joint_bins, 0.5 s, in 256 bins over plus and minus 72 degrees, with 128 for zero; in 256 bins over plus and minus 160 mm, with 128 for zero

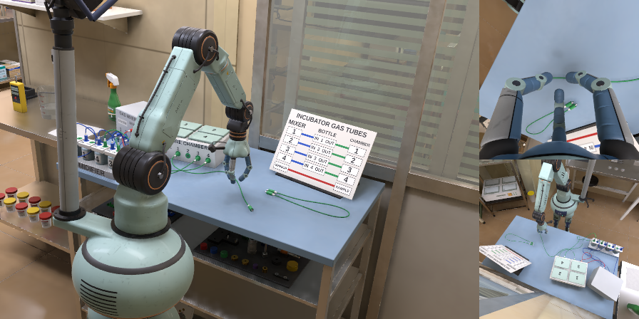R joints 10 27 111 -1 41 -17, 437 -82 98, -6 -1 -100, 99 14 -7, 26, tips 0 -21 147, 18 10 146, -19 11 147. Torso joints 314. Base. Camera -1013 -704 897, 84 35 -42, 41 -91 5

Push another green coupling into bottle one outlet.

132 139 124 107 129 92 25 128 130 127 124 126 126 133 125 126 128 128 128 128
